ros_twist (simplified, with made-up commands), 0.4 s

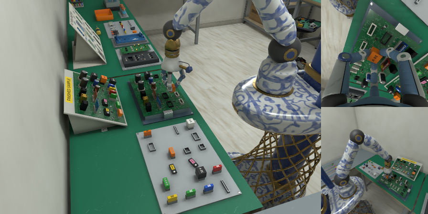R 469 -107 97, 1 1 -100, 99 16 1, 27, tips 0 -20 146, 20 11 146, -20 10 147. Base. Camera 632 792 697, -10 -78 -62, -99 14 -2

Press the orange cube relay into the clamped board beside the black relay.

twist: {linear: {x: 0.050, y: -0.229, z: -0.001}, angular: {x: 0.00, y: 0.00, z: 0.00}}
gripper: {position: 0.012}
thumb: {thumb_x: 0.000, thumb_y: 0.000, thumb_z: 0.000}
index: {index_x: 0.000, index_y: 0.000, index_z: 0.000}
middle: {middle_x: 0.000, middle_y: 0.000, middle_z: 0.000}
cmd_vel: {linear: {x: 0.000, y: 0.000}, angular: {z: 0.000}}
